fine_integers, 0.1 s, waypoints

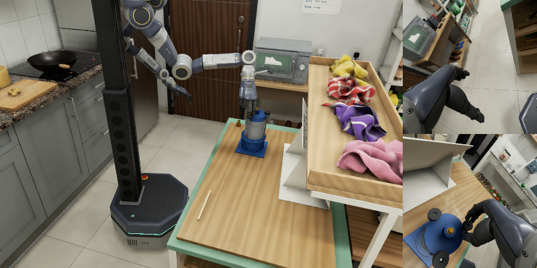R 556 -247 1032, 0 0 -100, 2 -100 0, 27, tips 16 25 124, 24 66 125, 6 67 126, -10 43 56, -22 42 51. L 190 290 797, 0 0 -100, -96 -29 0, 96, tips 15 12 123, 21 -106 124, 4 -106 125, -13 -107 122, -28 -104 102. Base. Camera 370 -1440 1655, -2 85 -53, 100 4 2
55576,-24739,103222,-31368,-301,4,2661,1628,2520,12393,2376,6635,12491,576,6726,12613,-993,4294,5569,-2215,4208,5101,19027,28962,79684,25262,-18648,30,9600,1502,1199,12309,2112,-10567,12423,400,-10621,12530,-1256,-10689,12155,-2817,-10437,10222,0,0,0

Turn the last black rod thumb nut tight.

55605,-24839,103247,-29539,-10732,-20,2685,1639,2653,12394,2374,6725,12487,576,6934,12513,-993,4095,5769,-2215,4108,5301,19069,28859,79706,25132,-18832,-11,9600,1501,1197,12309,2112,-10565,12424,400,-10619,12530,-1257,-10691,12154,-2817,-10436,10223,28,45,-9
